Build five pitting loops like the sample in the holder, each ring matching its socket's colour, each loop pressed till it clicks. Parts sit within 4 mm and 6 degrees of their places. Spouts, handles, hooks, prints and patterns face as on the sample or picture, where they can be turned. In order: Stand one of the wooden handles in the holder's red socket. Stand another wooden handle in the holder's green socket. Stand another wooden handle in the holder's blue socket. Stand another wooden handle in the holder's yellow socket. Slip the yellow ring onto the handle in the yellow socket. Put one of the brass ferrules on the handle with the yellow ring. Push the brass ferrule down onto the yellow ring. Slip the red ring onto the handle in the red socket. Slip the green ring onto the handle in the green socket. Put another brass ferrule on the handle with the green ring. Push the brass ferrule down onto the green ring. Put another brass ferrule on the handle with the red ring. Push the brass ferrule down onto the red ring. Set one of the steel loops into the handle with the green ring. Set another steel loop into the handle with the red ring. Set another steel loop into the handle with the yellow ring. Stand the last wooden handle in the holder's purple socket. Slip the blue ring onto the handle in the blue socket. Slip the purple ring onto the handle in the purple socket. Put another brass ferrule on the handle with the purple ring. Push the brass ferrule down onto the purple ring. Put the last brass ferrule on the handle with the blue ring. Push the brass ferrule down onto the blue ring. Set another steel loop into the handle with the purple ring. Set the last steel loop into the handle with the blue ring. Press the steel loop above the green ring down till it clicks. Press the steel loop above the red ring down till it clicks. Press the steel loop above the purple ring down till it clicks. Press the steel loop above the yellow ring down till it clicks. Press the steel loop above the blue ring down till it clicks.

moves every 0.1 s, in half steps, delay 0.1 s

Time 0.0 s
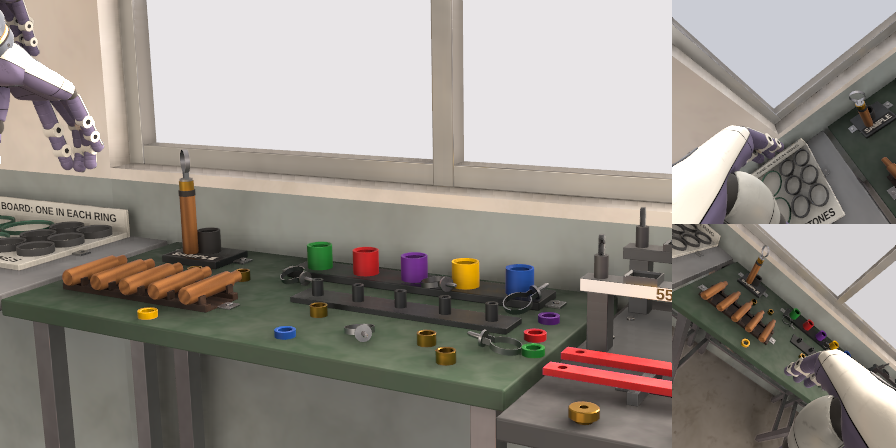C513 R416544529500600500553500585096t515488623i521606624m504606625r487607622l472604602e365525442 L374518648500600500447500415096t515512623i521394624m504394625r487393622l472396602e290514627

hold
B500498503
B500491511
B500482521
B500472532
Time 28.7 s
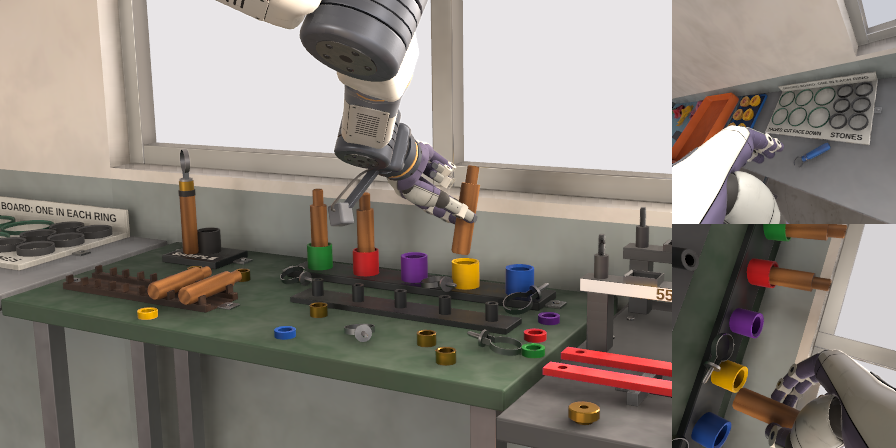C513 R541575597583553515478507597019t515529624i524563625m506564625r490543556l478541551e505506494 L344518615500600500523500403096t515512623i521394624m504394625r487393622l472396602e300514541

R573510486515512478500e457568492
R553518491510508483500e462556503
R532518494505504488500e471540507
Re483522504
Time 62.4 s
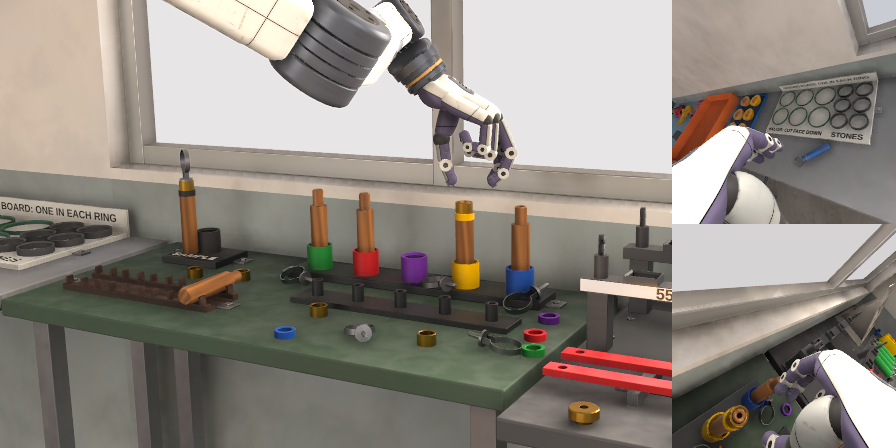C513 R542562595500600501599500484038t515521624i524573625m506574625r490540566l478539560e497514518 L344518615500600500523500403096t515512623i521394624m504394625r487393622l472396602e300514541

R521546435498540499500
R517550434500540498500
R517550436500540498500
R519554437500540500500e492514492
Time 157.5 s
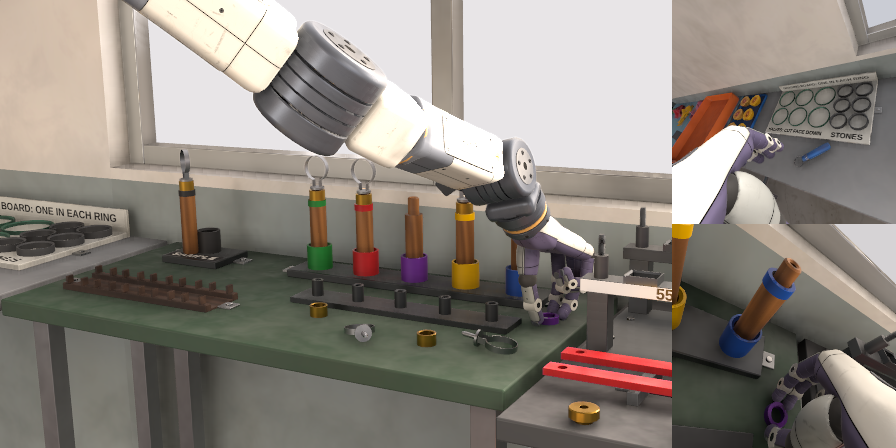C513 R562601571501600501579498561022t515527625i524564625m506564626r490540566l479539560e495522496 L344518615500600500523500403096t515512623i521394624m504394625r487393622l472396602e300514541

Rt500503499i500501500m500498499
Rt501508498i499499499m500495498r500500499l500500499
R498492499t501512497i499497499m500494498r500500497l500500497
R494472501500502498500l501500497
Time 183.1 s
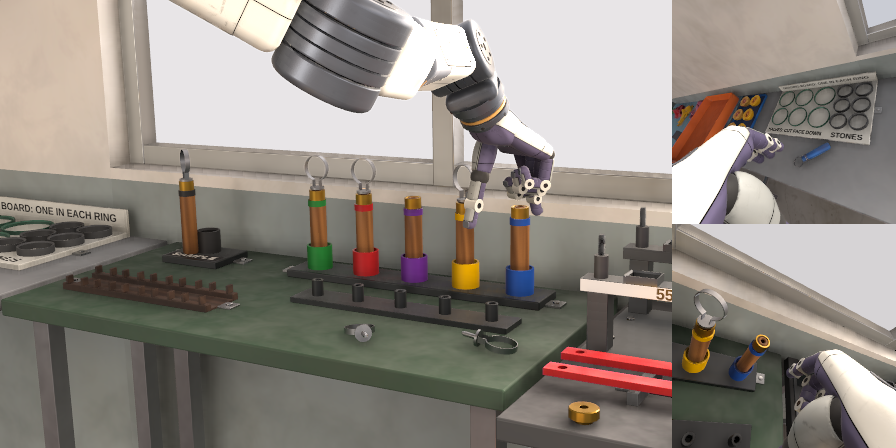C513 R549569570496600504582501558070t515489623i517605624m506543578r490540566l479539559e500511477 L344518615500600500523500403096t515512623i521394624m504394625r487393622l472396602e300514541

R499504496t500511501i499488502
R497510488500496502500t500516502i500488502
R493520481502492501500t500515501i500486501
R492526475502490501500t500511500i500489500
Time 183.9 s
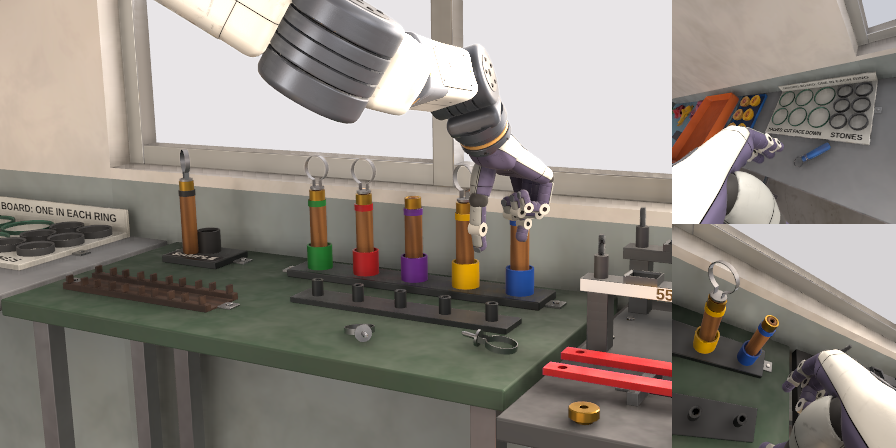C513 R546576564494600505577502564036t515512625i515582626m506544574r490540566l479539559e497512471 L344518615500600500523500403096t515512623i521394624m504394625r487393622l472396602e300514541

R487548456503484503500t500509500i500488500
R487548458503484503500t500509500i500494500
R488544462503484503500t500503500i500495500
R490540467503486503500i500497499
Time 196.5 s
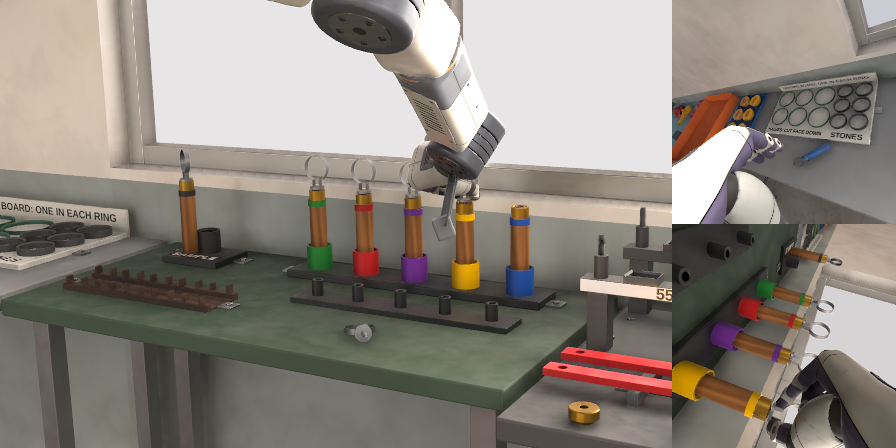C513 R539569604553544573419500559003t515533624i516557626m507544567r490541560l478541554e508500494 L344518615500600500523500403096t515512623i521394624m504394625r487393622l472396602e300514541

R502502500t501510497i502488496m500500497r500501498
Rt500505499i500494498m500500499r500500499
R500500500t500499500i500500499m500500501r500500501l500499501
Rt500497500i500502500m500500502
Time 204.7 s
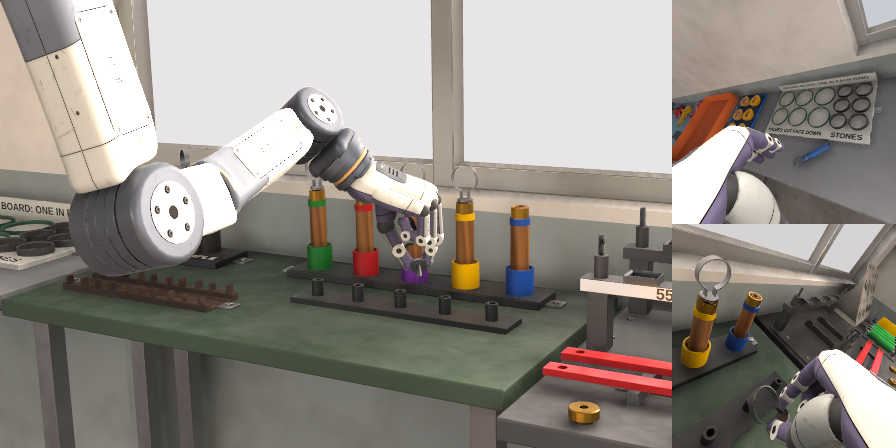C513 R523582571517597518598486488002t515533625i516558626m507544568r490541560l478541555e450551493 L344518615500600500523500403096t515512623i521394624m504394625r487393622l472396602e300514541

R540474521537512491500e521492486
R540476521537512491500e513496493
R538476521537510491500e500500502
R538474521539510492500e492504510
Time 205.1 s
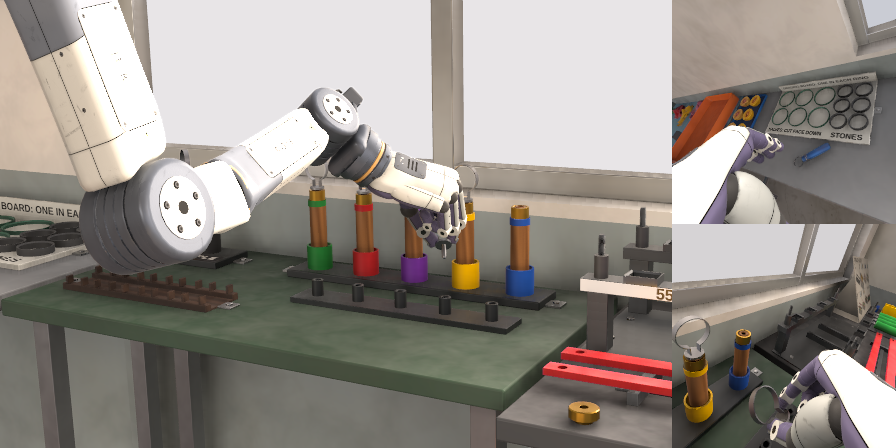C513 R531576576525588541596484476002t515533625i516558626m507544568r490541561l478541555e453550491 L344518615500600500523500403096t515512623i521394624m504394625r487393622l472396602e300514541

R536474522539512492500e489504515
R536476522537512493500
R538478521537512491500
R538478521537510491500t501505498i500495498
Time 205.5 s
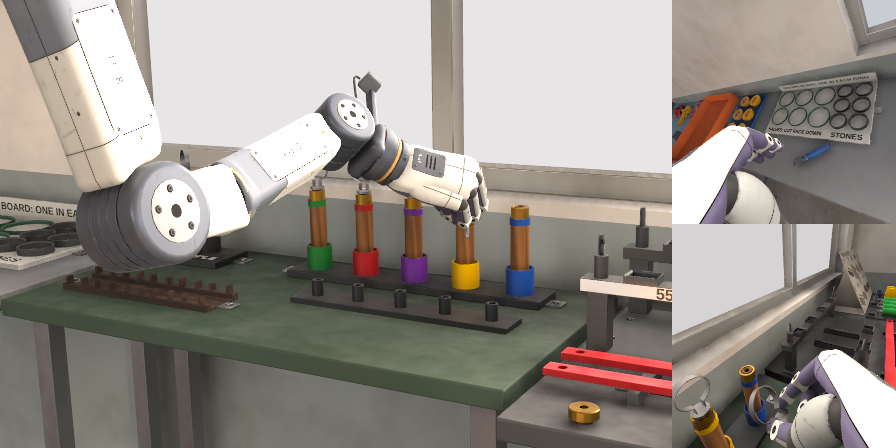C513 R539570582533573560593487465002t515533625i516558626m507544568r490541561l478541555e452551494 L344518615500600500523500403096t515512623i521394624m504394625r487393622l472396602e300514541

R538480521537510491500
R539478523537512493500
R539480523537512493500
R541480525537512491500
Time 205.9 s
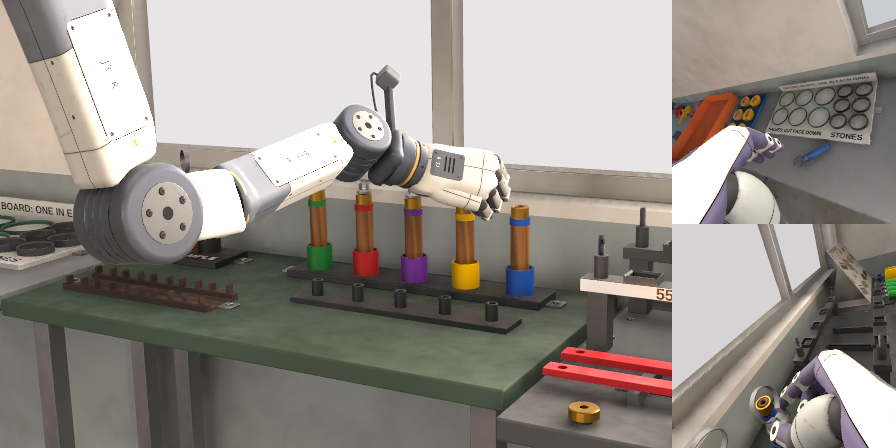C513 R547565587542553573589492455002t515533624i516557626m507544568r490541561l478541555e449552501 L344518615500600500523500403096t515512623i521394624m504394625r487393622l472396602e300514541

R537486524533510492500e490496552
R532490521529508493500
R526496514521506495500t501505499
R519504510516506498500
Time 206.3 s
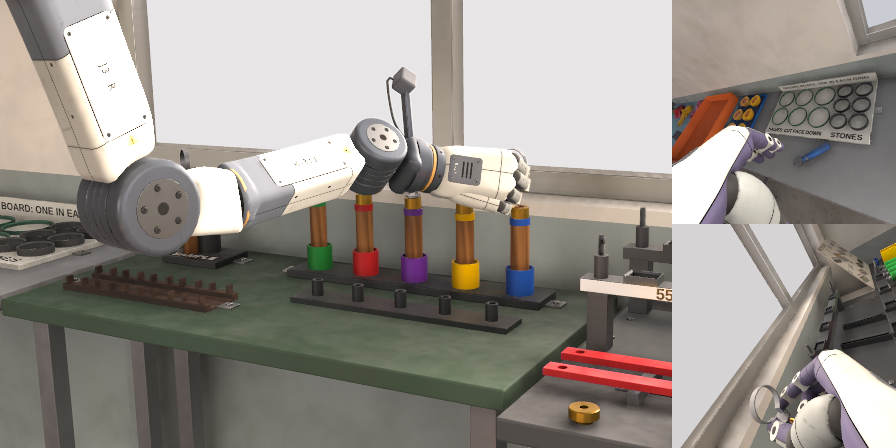C513 R555562591549534580586498449002t515533624i516557626m507544568r490541561l478541555e447551511 L344518616500600500523500403096t515512623i521394624m504394625r487393622l472396602e300514541

R510506506
Ri501496499
hold
hold
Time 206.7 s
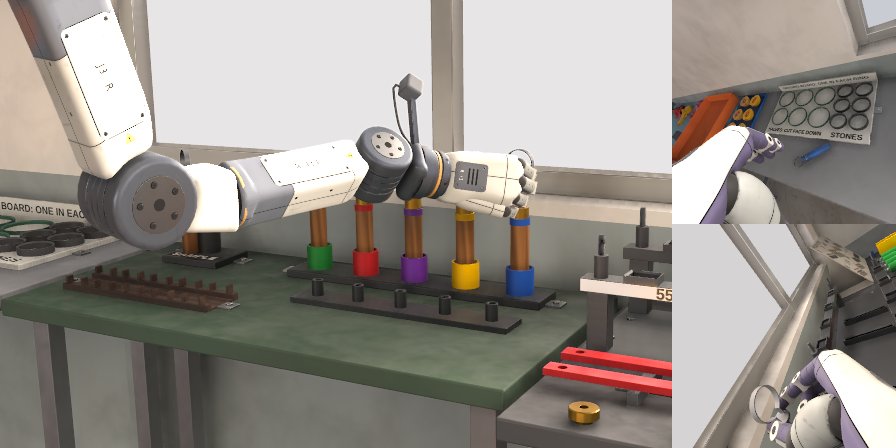C513 R557563593551529581585500447003t515533624i516558626m507544568r490541561l478541555e446550517 L344518616500600500523500403096t515512623i521394624m504394625r487393622l472396602e300514541

R500502500500500498500
R500506502501500498500
R500512502
R502512500502502500500
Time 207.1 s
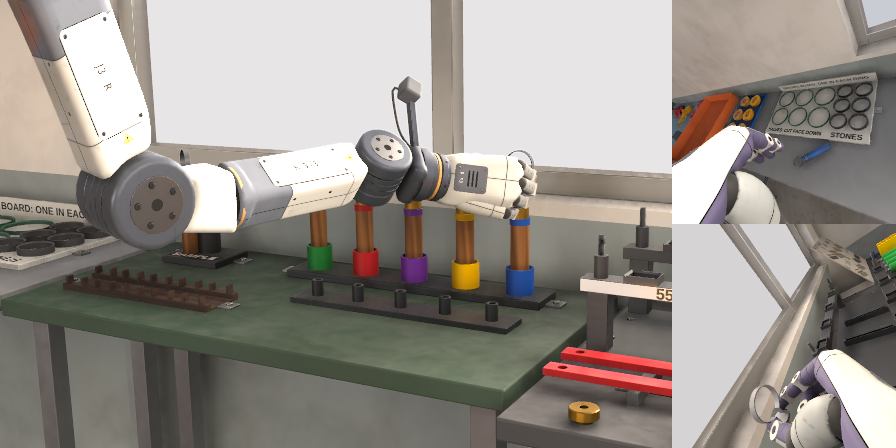C513 R557563593551529581585499447002t516533624i516558626m507544568r490541561l478541555e446550517 L344518615500600500523500403096t515512623i521394624m504394625r487393622l472396602e300514541

R502512500
R500512500
R498514499
R500512498
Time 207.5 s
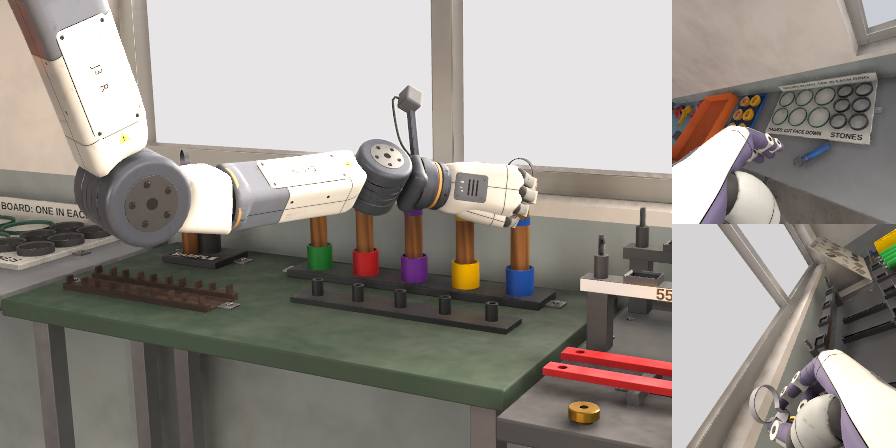C513 R557566593552528581584500446002t516533624i516558626m507544568r490541561l478541555e444550520 L344518615500600500523500403096t515512623i521394624m504394625r487393622l472396602e300514541

R500512500
R500512502t501504499
R500512500t500502500i500498500
R500508500t500499500i500501500
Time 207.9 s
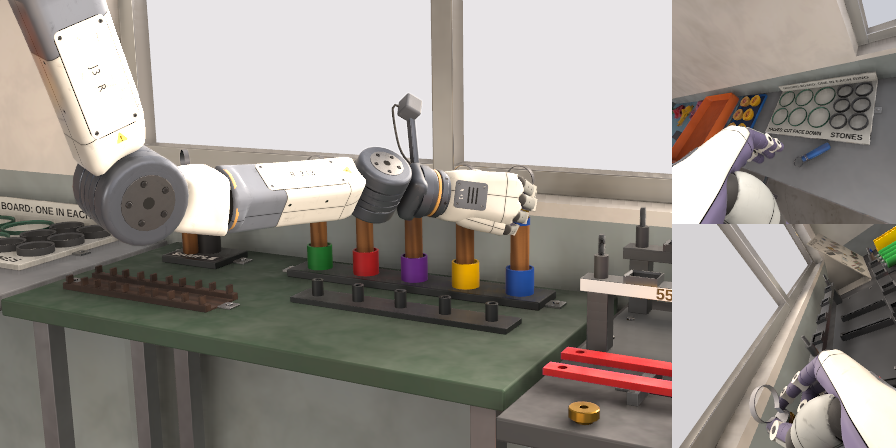C513 R557568593552528581584500446003t516533624i516558626m507544568r490541561l478541555e444549521 L344518615500600500523500403096t515512623i521394624m504394625r487393622l472396602e300514541

Rt500497500i500503500
R498502500t500495500i500505500
Rt500491500i499510500m500500502r500500502l500500501
Rt500494500i499508499m500499503r500499503l500500502
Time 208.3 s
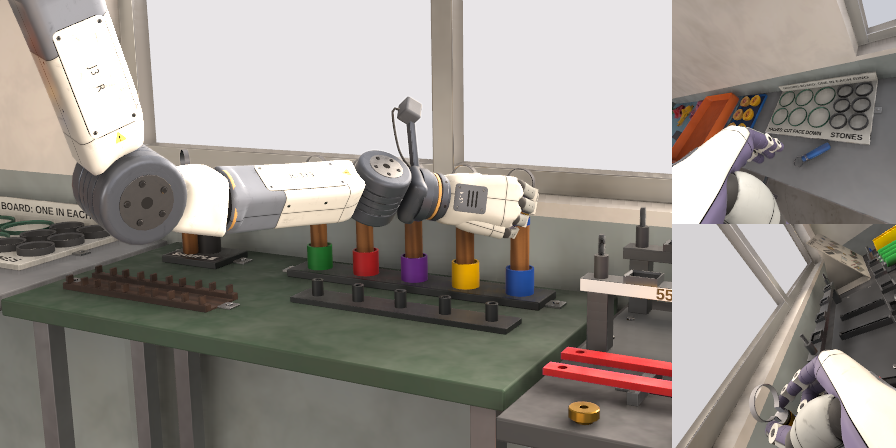C513 R557569593552528581584500446009t516529624i516562626m507544568r490541561l478541555e443549522 L344518615500600500523500403096t515512623i521394624m504394625r487393622l472396602e300514541

Rt499498500i499504499m500499504r500499504
Rm500499503r500500502l500500502
R497498497t500499500i500501500m500500502r500500502
R488496484498498499500t500499500m500500502
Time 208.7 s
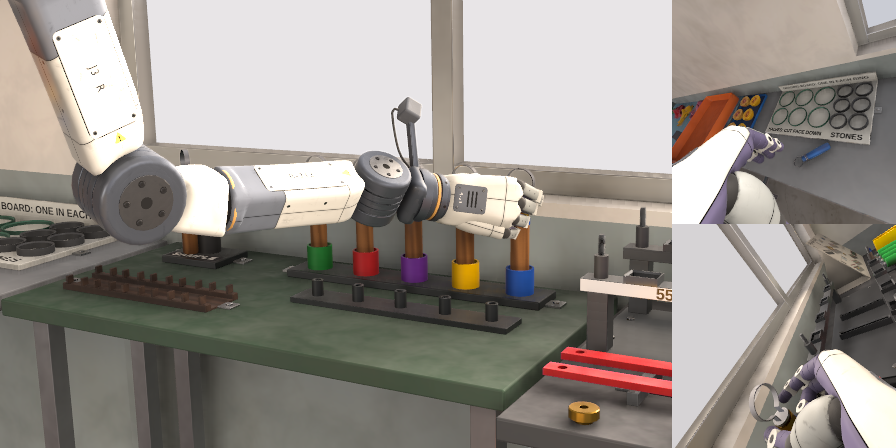C513 R557569593552528581584500446015t515525624i515568625m507543572r490540564l478540557e443549522 L344518615500600500523500403096t515512623i521394624m504394625r487393622l472396602e300514541

R475492473495494497500i500501500
R467486473488486493500r500500501l501499501
R460482481483480490500
R456478488479476489500
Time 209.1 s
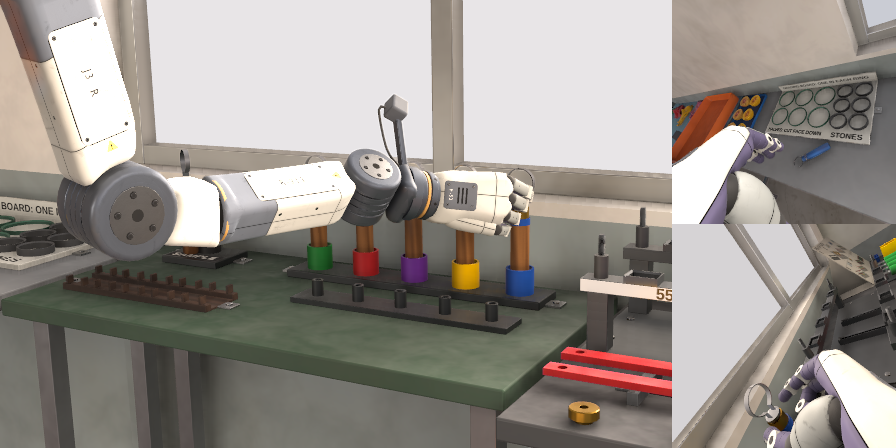C513 R551567588548531582587494452016t515524624i515569625m507543574r490540566l478540558e442552513 L344518616500600500523500403096t515512623i521394624m504394625r487393622l472396602e300514541

R451476494476474487500l500499501
R450476498476472487500e543492399
R451476500476472487500
R451476500476472487500
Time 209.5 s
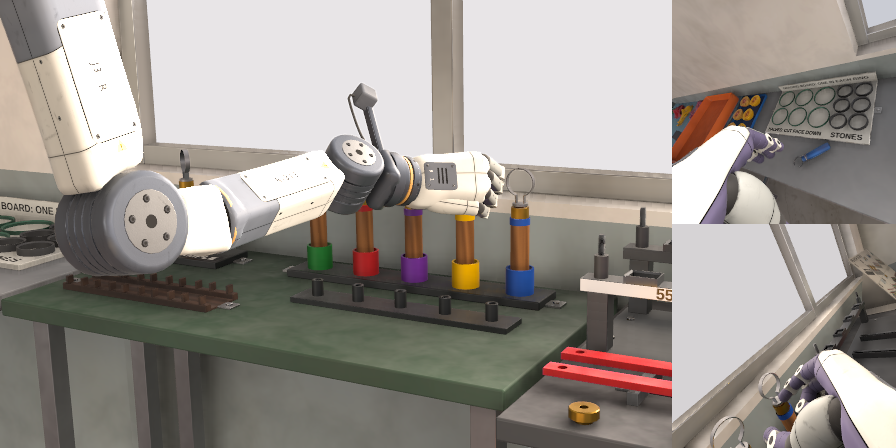C513 R541563587536541584593480470016t515524624i515569625m507543574r490540566l478539560e447552494 L344518616500600500523500403096t515512623i521394624m504394625r487393622l472396602e300514541

R451474500476472487500l501500500
R453476501476472487500
R455478503479476489500
R460482504484480492500
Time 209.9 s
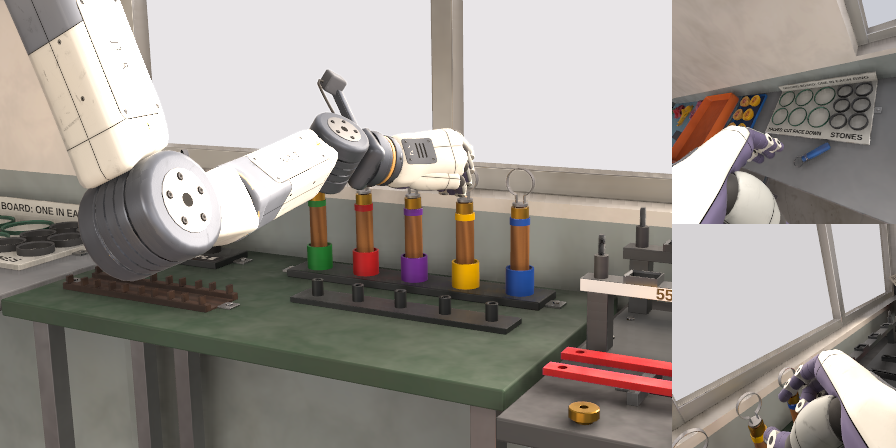C513 R531559587525552582595468492016t515524624i515569625m507543574r490540566l479539560e456547478 L344518615500600500523500403096t515512623i521394624m504394625r487393622l472396602e300514541

R468486504488486495500
R482492502
R494498500498496499500
R500500500
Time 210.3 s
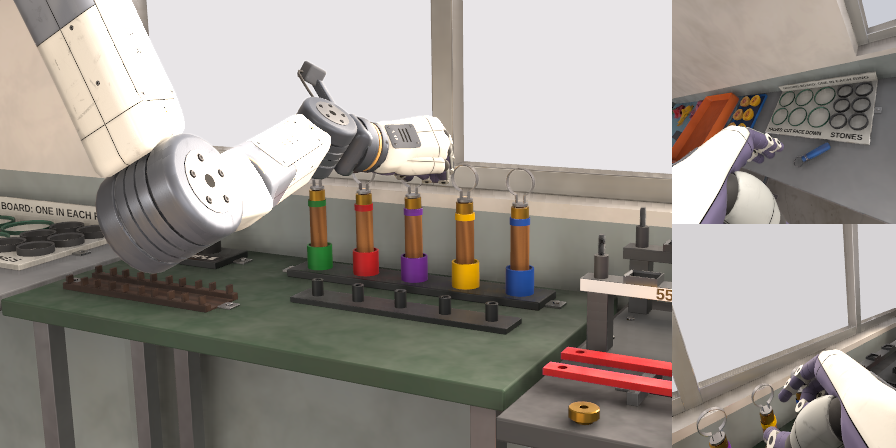C513 R525557588520557580594465502016t515524624i515569625m507543574r490540566l479539560e462544472 L344518615500600500523500403096t515512623i521394624m504394625r487393622l472396602e300514541

hold
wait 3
R500498500
hold
hold
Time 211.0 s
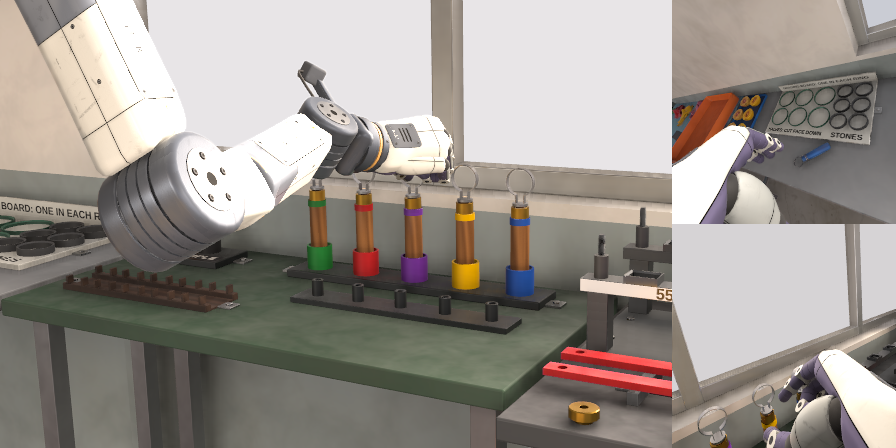C513 R525556588519557580594465502016t515524624i515569625m507543574r490540566l479539560e462543472 L344518615500600500523500403096t515512623i521394624m504394625r487393622l472396602e300514541

hold
Rt501500500i500502500
Rt521505500i500517501m499501509r500500502
Rt543528490i501541495m497518539r499503524l500500510
Rt549548474i506558482m496565550r495536552l495512534
Rt529560459i510554473m498598523r493589538l485549542
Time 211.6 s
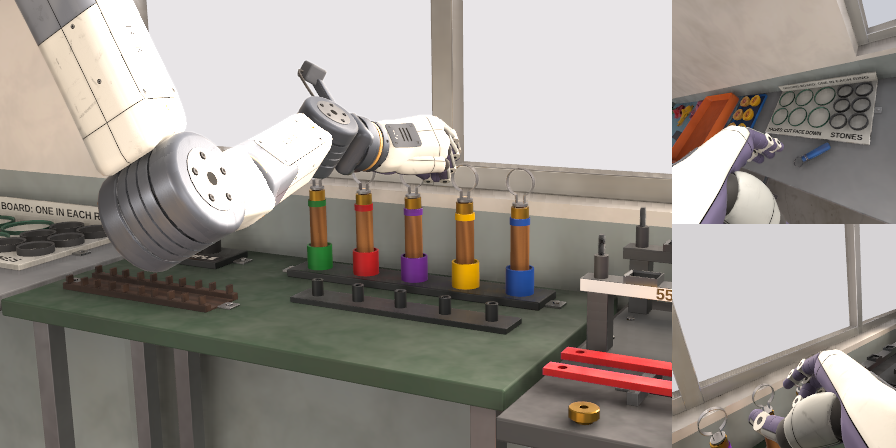C513 R525556588519557580594465502020t548539621i516599624m505550602r490539582l479538566e462543472 L344518615500600500523500403096t515512623i521394624m504394625r487393622l472396602e300514541

Rt496557458i509532478m501590488r494595508l477578517
Rt487534474i506513488m502549476r497566480l485569492
Rt489514489i502499501m501511492r500516491l493528489
Rt496498503i496483515m500487510r500499500l499506495
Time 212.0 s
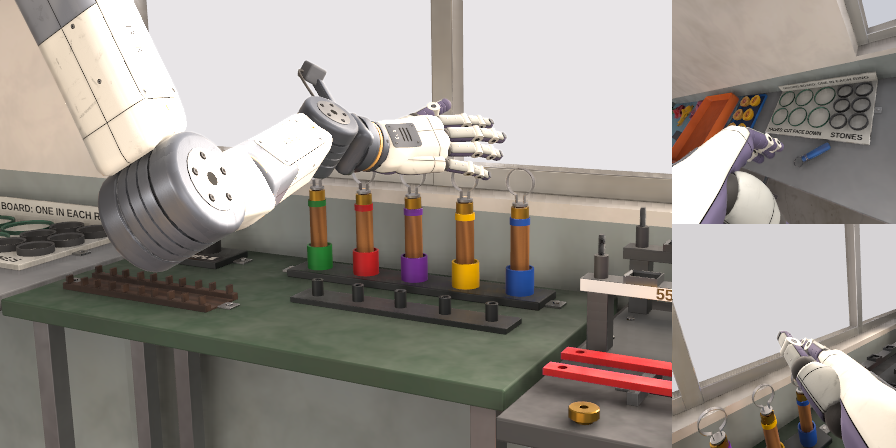C513 R525556588519557580594465502029t559602575i526642599m504651605r483639603l458617592e462543472 L344518615500600500523500403096t515512623i521394624m504394625r487393622l472396602e300514541

Rt497483511i491453527m499445521r501468516l501488507
Rt488469513i491427523m500408495r505423504l510452510
Rt477458506i496428509m502415461r506413470l518427485
Rt471459495i500455499m503452454r505440448l516439464
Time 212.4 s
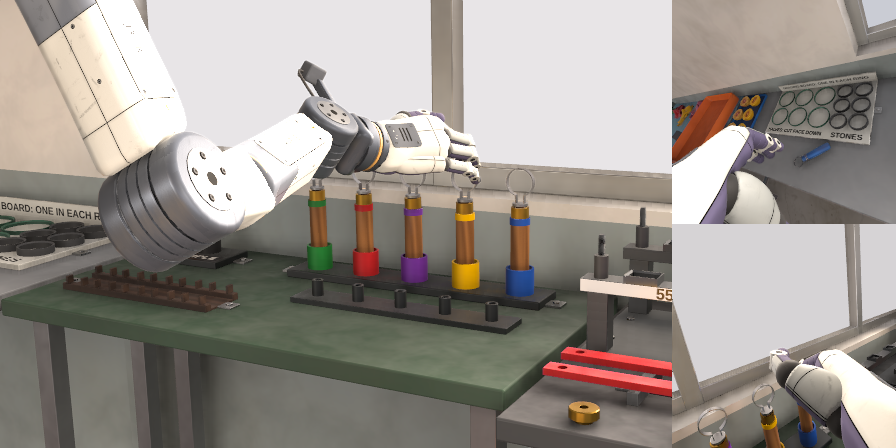C513 R525556588519557580594465502000t549581587i516582629m503571617r486579618l464583604e462543472 L344518615500600500523500403096t515512623i521394624m504394625r487393622l472396602e300514541

Rt479472494i501482497l513474460
Rt488486497i500495499
Rt496496498m500500494r501500495
R499500504t497497498i500496499r500500498l500500497e510496500
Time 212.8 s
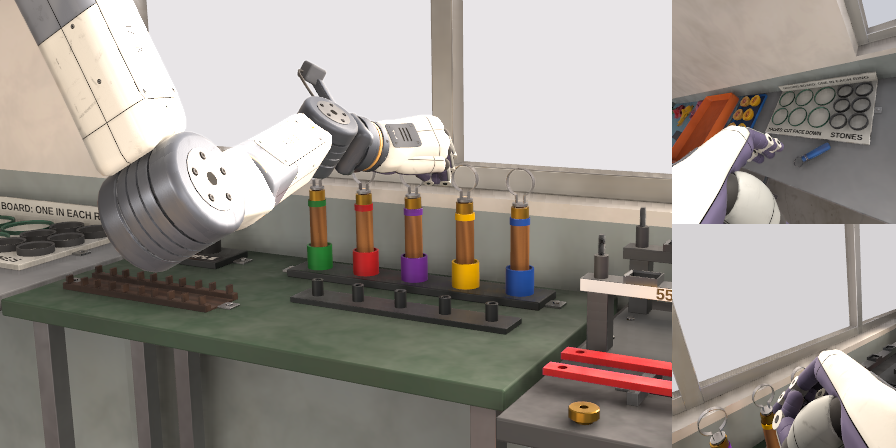C513 R525556588519557580594465502000t524547582i517552626m506543579r490540568l478538562e462543472 L344518615500600500523500403096t515512623i521394624m504394625r487393622l472396602e300514541

R493498512495494497500t498498499i500498499e523488501
R485496522488488495500t498498499i500497499
R477494532484482492500i500499500
R471494542481478488500
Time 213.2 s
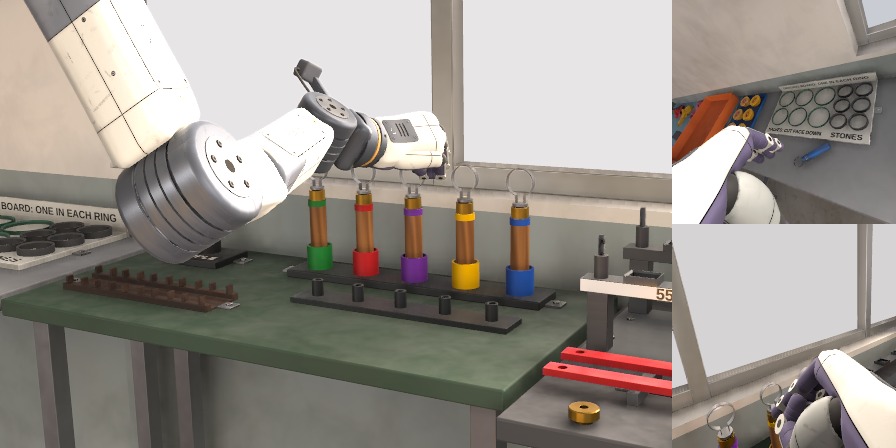C513 R523556591517561578592463509000t521544580i517547624m506544574r490540566l478538560e466541472 L344518615500600500523500403096t515512623i521394624m504394625r487393622l472396602e300513541

R468492547478474487500
R465492550476472487500
R465492550474472488500e584442531
R463492550474472488500e582438539
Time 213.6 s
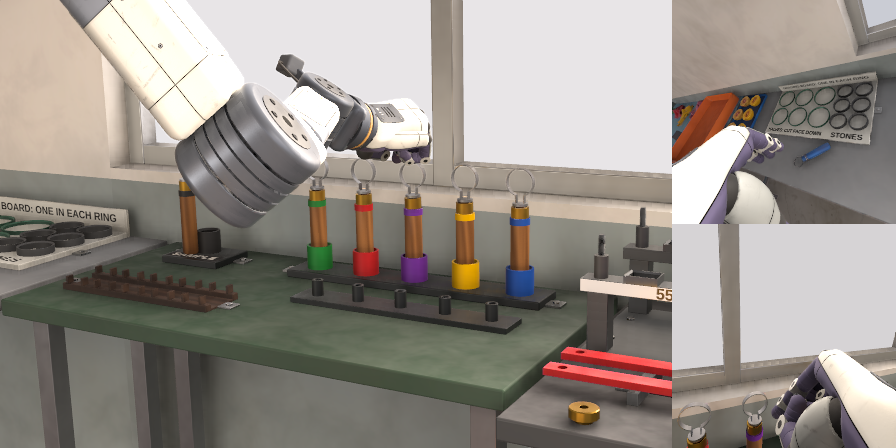C513 R516555600509571570585458531000t521544580i517548624m506544574r490540566l478538560e479534475 L344518615500600500523500403096t515512623i521394624m504394625r487393622l472396602e300514541

R464492552474472486500e576436547
R464492552474472486500e567436553
R464492552476472487500e563432561
R462492553476472487500
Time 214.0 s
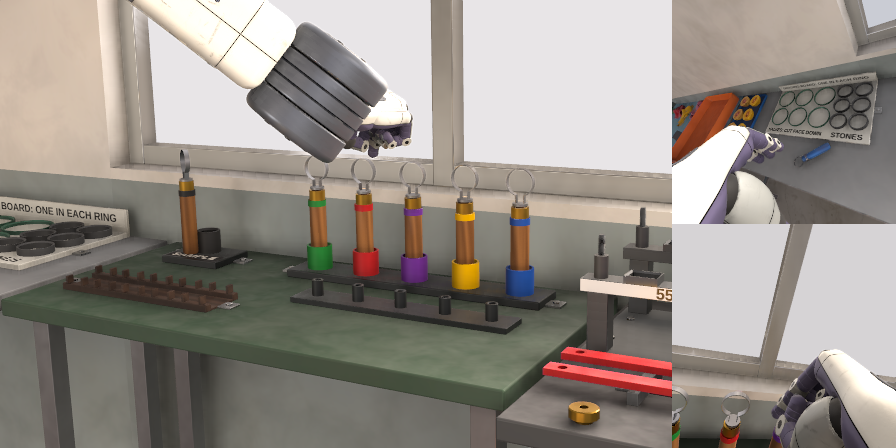C513 R509554610504582557573458554000t521544580i517548624m506544574r490540566l478538560e494522484 L344518615500600500523500403096t515512623i521394624m504394625r487393622l472396602e300514541

R462492553474472488500
R462492555474472488500
R462494553476472487500
R462496553476472487500
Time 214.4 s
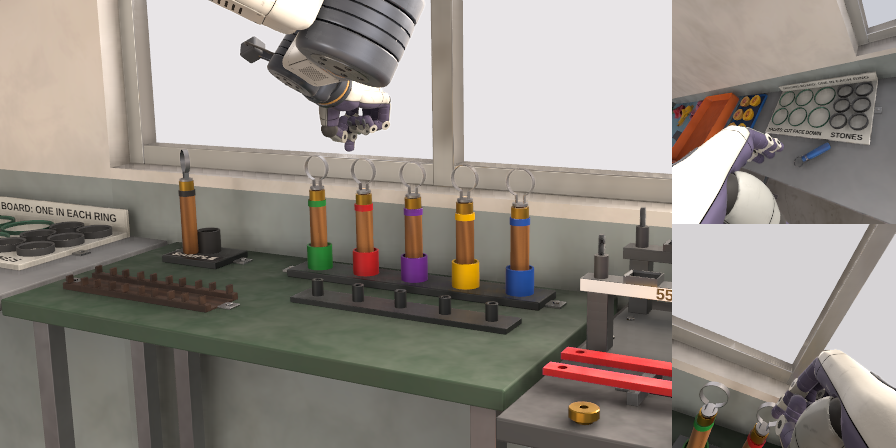C513 R501553620502590543557464573000t521544580i517548624m506544574r490540566l478538560e504508499 L344518615500600500523500403096t515512623i521394624m504394625r487393622l472396602e300514541

R462496553474472488500
R465496550476474487500
R470498545478476487500
R472504538481478490500
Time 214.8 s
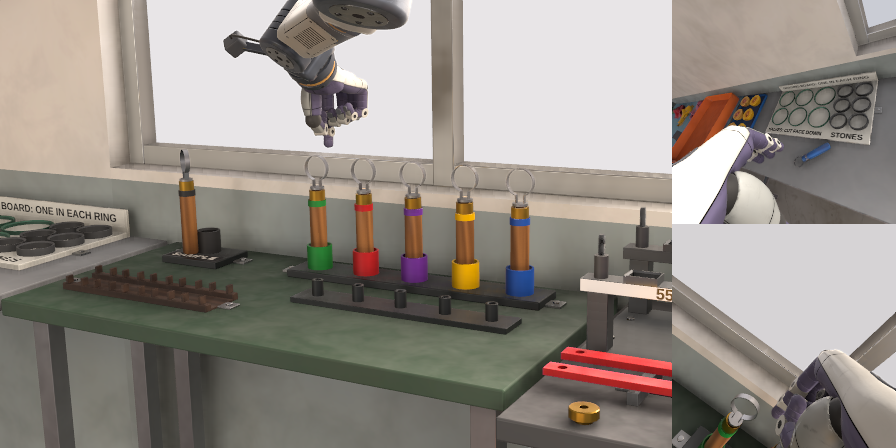C513 R494553630504596528539473588000t521544580i517548624m506544574r490540566l478538560e507496515 L344518616500600500523500403096t515512623i521394624m504394625r487393622l472396602e300514541

R478510528486484493500
R484516520491490496500
R491520513
R498522509
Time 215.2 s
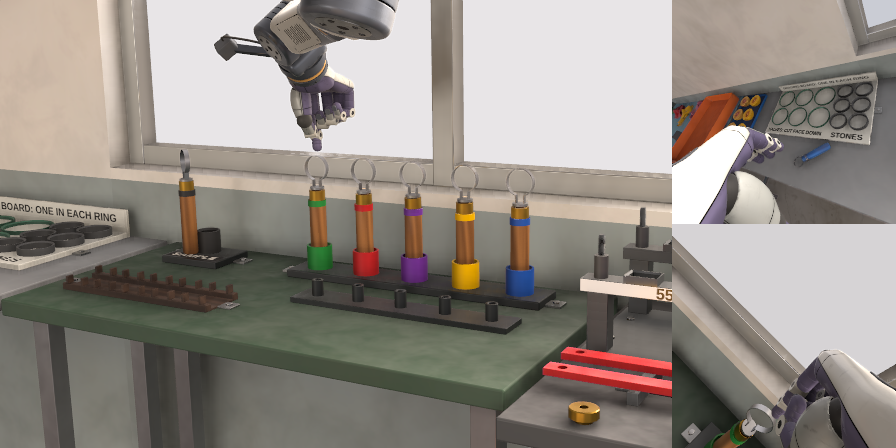C513 R490555635506598519529480593000t521544580i517548624m506544574r490540566l478538560e503499523 L344518616500600500523500403096t515512623i521394624m504394625r487393622l472396602e300514541

R503526503
R504534499
R503544495
R505552495
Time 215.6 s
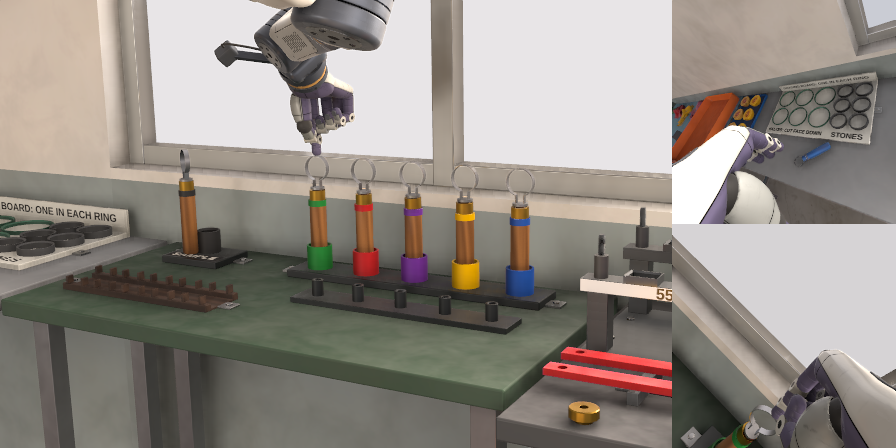C513 R490556636506597521529478593000t521544580i517547624m506544574r490540566l478538560e502502524 L344518615500600500523500403096t515512623i521394624m504394625r487393622l472396602e300513541

hold
R505550495
R505550495492500500500
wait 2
R501522498
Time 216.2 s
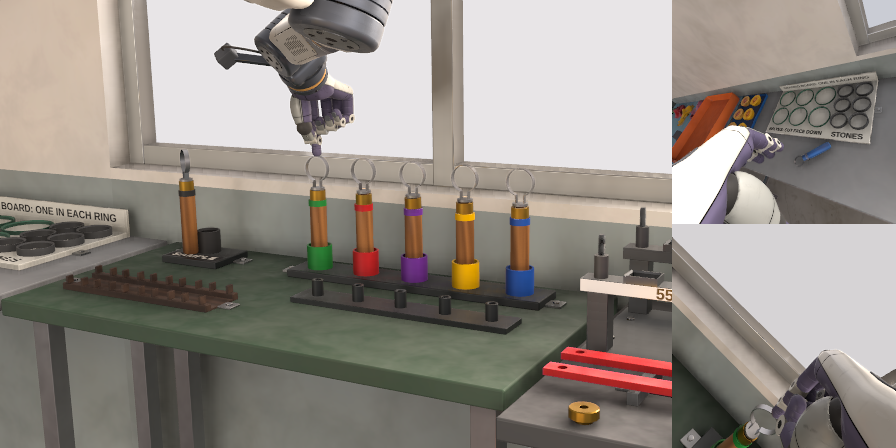C513 R490557636506597523528476593000t521544580i517548625m506544574r490540566l478538560e502502524 L343518614501600500523500403096t515512623i521394624m504394625r487393622l472396602e300514541

R501494498
R504474499494498500500e515464500
R511458495498494500500
R535460475500484500500
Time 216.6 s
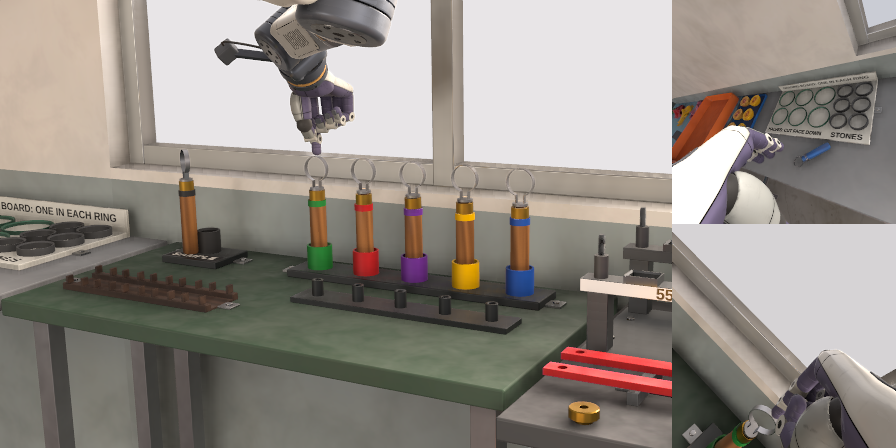C513 R490555636506598520528480594000t521544580i517548624m506544574r490540566l478538560e503499524 L344518616500600500523500403096t515512623i521394624m504394625r487393622l472396602e300514541

R557476457500476500500
R569496454500472500500
R566512459500472502500
R550524471500478502500
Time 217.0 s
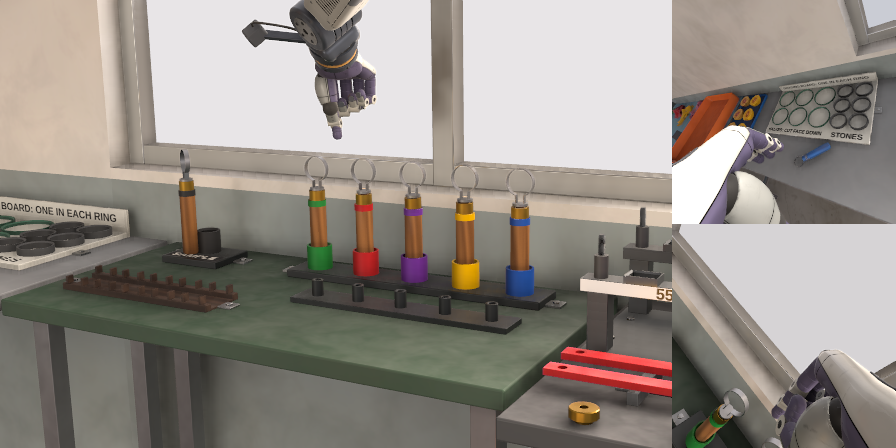C513 R500550629504598520514479597000t521544580i517548624m506544574r490540566l478538560e509480520 L344518615500600500523500403096t515512623i521394624m504394625r487393622l472396602e300514541

R533528482500486500500
R515526492
R504524501500498500500
R501528504
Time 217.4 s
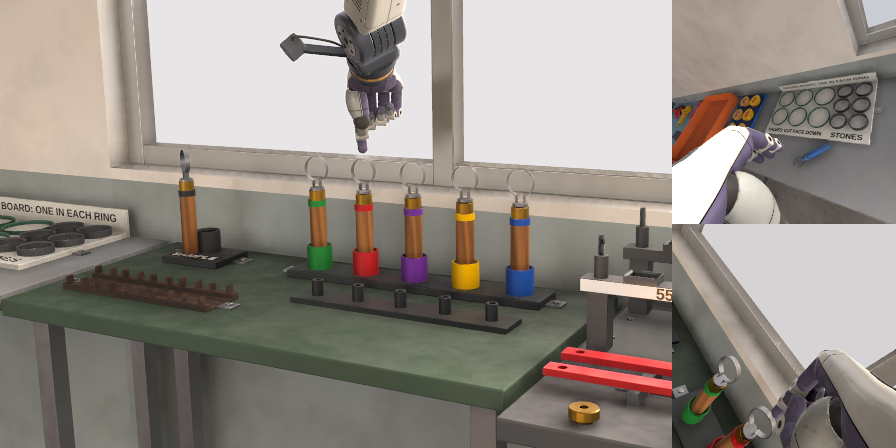C513 R507555625501598521504479598000t521544580i517548624m506544574r490540566l478538560e510473520 L344518616500600500523500403096t515512623i521394624m504394625r487393622l472396602e300514541

R502532501
R503540495
R504550493
R505550495
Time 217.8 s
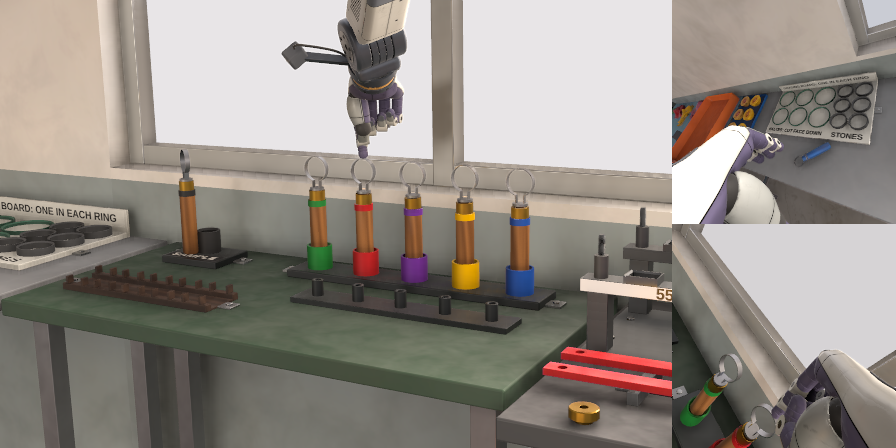C513 R507557626501597523503477597000t521544580i517547624m506544574r490540566l478538560e510478519 L344518615500600500523500403096t515512623i521394624m504394625r487393622l472396602e300513541

hold
Ri500502501
hold
hold
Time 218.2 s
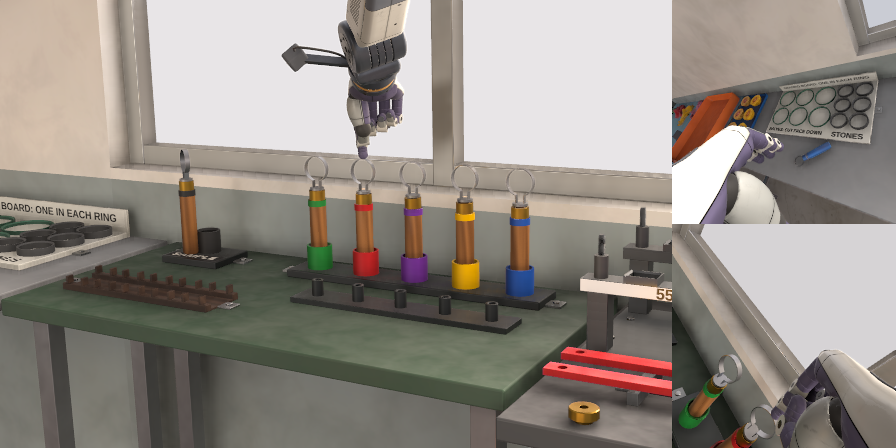C513 R507557626501597524503476597000t521544580i518546624m506544574r490540566l478538560e510480519 L343518614501600500523500403096t515512623i521394624m504394625r487393622l472396602e300514541

Ri499502501
hold
R504534491
R502508493
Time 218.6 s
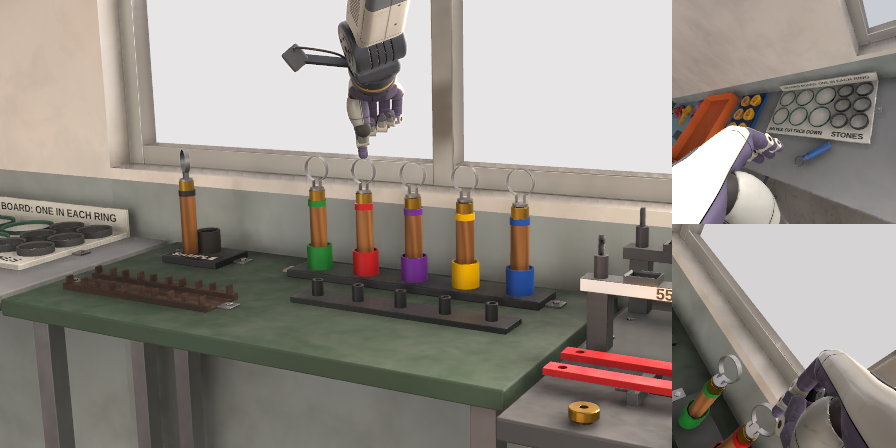C513 R507557626501597524503476597000t521544580i517549625m506544574r490540566l478538560e510480519 L343518614501600500523500403096t515512623i521394624m504394625r487393622l472396602e300514541

R503482495
R503464497496504499500i500499500
R514454490498510500500i500499500
R534468471500518500500
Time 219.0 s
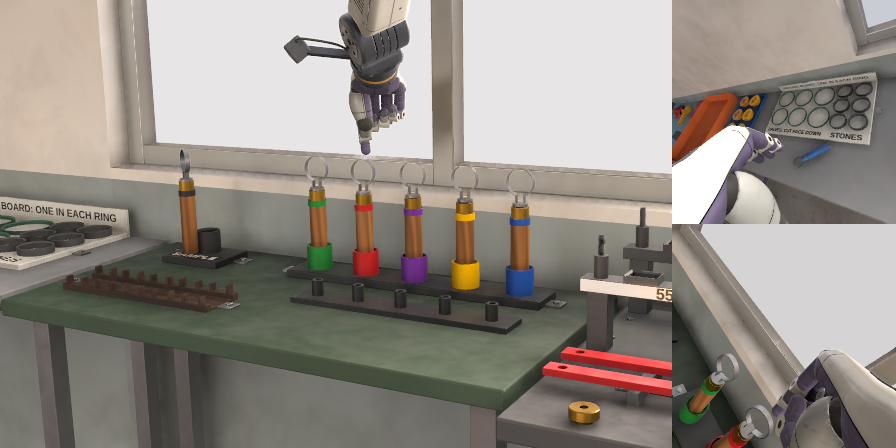C513 R508554625501598521504479598000t521544580i517550625m506544574r490540566l478538560e510471520 L345518616500600500523500403096t515512623i521394624m504394625r487393622l472396602e300514541

R553484458500524500500i500499500
R565504455500526500500i500499500
R562518460498526500500
R546530468498520500500
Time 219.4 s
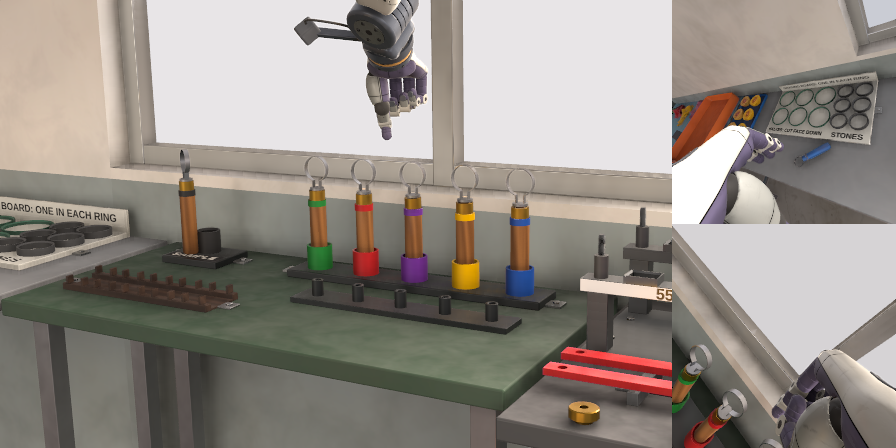C513 R517550618504598521518479596000t521544580i517548625m506544574r490540566l478538560e510461518 L344518615500600500523500403096t515512623i521394624m504394625r487393622l472396602e300514541

R526530481500514500500
R511528493
R504526501
R503530503
